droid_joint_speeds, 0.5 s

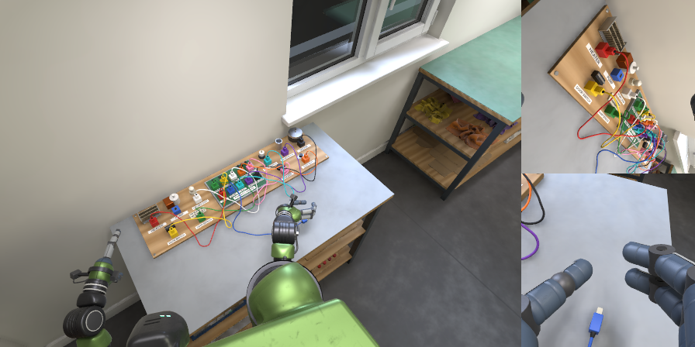R joints 39 -7 126 0 -58 96, 408 -602 921, 9 -90 -43, -95 -21 25, 24, tips 0 -21 146, 12 20 146, -12 20 146. L joints -7 -2 136 38 -50 144, 564 68 1028, 69 -37 -63, 45 -47 76, 126, tips 0 75 145, 12 -74 147, -12 -74 147. Torso joints 537. Base. Camera -49 -93 1995, 51 -33 -79, -56 -83 -2

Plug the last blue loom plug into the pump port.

[-0.03, -0.15, -0.30, -0.03, 0.47, 0.02, 0.81, 0.000, 0.000, 0.000, 0.000, 0.000, 0.000, 0.000, 0.000, 0.000, 0.00, 0.00, 0.00, 0.00, 0.00, 0.00, 0.00, 0.000, 0.000, 0.000, 0.000, 0.000, 0.000, 0.000, 0.000, 0.000, 0.000, 0.000, 0.000, 0.000]
